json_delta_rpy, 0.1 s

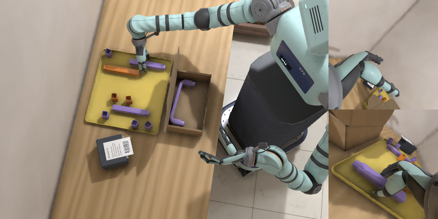R 476 -434 803, -17 15 -97, 66 75 0, 42, tips 13 12 105, 18 67 105, 4 67 105. L 498 92 1221, 25 -97 0, -96 -25 11, 81, tips 13 10 103, 18 -89 104, 3 -89 105. Base. Camera 764 293 2567, -13 -27 -95, -87 50 -2

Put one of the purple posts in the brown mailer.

{"right": {"grip": 0.49, "thumb": {"thumb_x": -0.1, "thumb_y": 3.1, "thumb_z": 0.0}, "index": {"index_x": 0.0, "index_y": -2.5, "index_z": 0.0}, "middle": {"middle_x": 0.0, "middle_y": -3.0, "middle_z": 0.0}}}
